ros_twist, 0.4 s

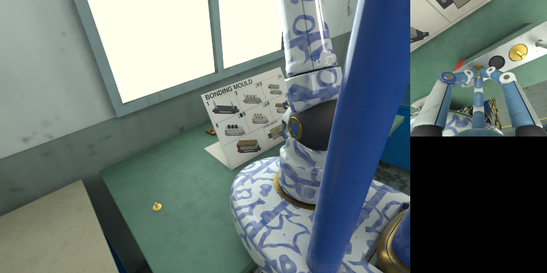R 247 -225 890, 0 1 -100, -86 -50 0, 3, tips 0 -9 145, 9 5 146, -8 4 145. Base. Camera -137 398 1375, 72 -46 -52, -59 -79 -12

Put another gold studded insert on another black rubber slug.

twist: {linear: {x: 0.000, y: 0.000, z: -0.003}, angular: {x: 0.00, y: 0.00, z: 0.00}}
gripper: {position: 0.008}
thumb: {thumb_x: 0.000, thumb_y: -0.021, thumb_z: 0.006}
index: {index_x: 0.027, index_y: 0.014, index_z: 0.011}
middle: {middle_x: -0.025, middle_y: 0.016, middle_z: 0.011}
cmd_vel: {linear: {x: 0.000, y: 0.000}, angular: {z: 0.000}}
